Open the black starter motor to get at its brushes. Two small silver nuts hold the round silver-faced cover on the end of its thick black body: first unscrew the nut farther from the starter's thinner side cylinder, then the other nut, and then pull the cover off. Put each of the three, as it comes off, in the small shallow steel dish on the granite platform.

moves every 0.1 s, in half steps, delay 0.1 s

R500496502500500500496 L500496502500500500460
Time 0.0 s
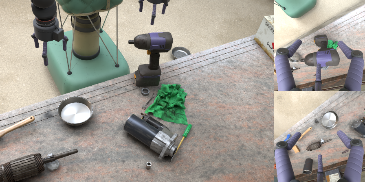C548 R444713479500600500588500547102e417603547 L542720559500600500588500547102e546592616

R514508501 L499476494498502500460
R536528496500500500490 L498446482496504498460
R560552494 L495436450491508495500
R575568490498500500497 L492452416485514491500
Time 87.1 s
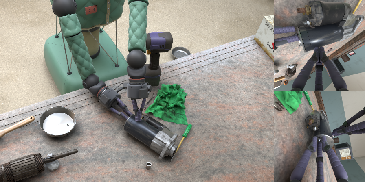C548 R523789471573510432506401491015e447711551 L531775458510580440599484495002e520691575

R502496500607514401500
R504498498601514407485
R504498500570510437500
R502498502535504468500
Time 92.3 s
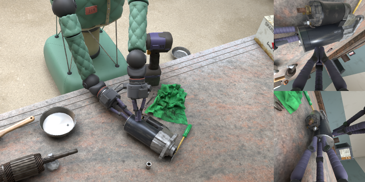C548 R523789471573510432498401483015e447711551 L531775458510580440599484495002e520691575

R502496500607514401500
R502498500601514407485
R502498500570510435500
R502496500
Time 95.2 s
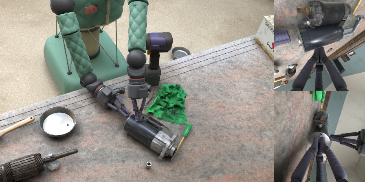C548 R519789475573510432553429546008e444711556 L531775458510580440599483495002e520691575

hold
hold
hold
hold
R492484505515488509500
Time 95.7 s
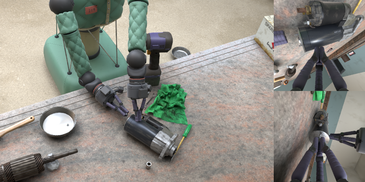C548 R518789475573510432553429546008e444711556 L531775458510580440599483495002e520691575

R485470510530478517500e466406459
R473454509545468526500
R467452513553462531500
R450456507552464537500
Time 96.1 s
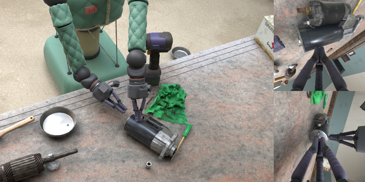C548 R515783477580532449555426539008e437691548 L531775458511580440598483495002e520691575

R432466501544470542500
R417476492535476545500
R408484487527480544500
R404488484521484544500
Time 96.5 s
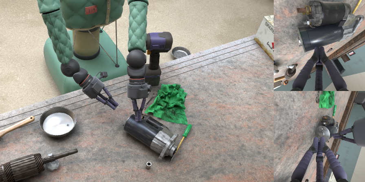C548 R502778476575561473567433532008e429672539 L531775458510580440599483495002e520691575

R402492482519486544500
R399492480517486545500
R397496480515486545500
R394498481515486547500
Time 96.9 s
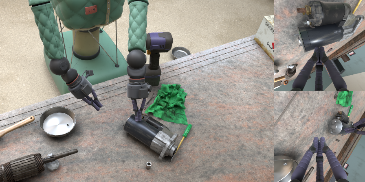C548 R485777472558580486579448533008e425664534 L531775458510580440599483495002e520691575

R389500479515486549500
R385500477515486551500
R387510477515486549500
R401526480512488543500
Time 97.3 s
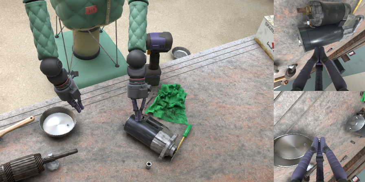C548 R465778468534594498588469537008e423664532 L531775458510580440599483495002e520691575

R426542485509492533500
R457554494506496521500
R480556500
R494550501
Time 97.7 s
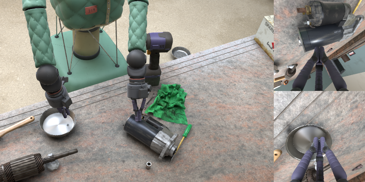C548 R455787466520598504590480539008e425674531 L531775458510580440599484495002e520691575

R498534500498500500510
R500516502498500500507
hold
hold
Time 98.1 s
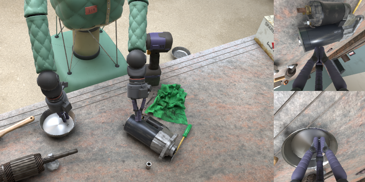C548 R455792466519598504590481539013e425678531 L531775458510580440599483495002e520691575

hold
hold
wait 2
R502458502
R508422501502504496503
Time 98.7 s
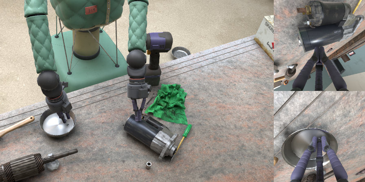C548 R455791466519598504590481539015e425677531 L531775458510580440599483495002e520691575

R530406499507518485500
R555424505513536473505
R575456506518548462500
R583476506520554458503
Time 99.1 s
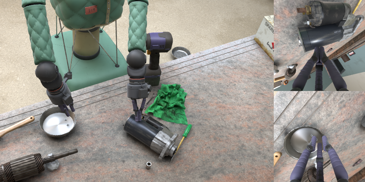C548 R463777466533594505592467521020e424667531 L531775458510580440599483495002e520691575

R587492505521558454500
R589498507521558454503
R589502507521560454500
R589502507519558454500
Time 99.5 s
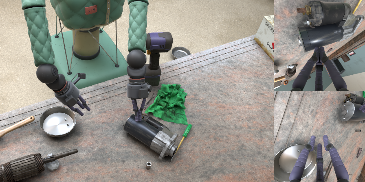C548 R479777467558581500580442484026e424670531 L531775458510580440599483495002e520691575

R589504507519560452503
R589504507519560452505
R587508507521560452500
R583510508521560452500
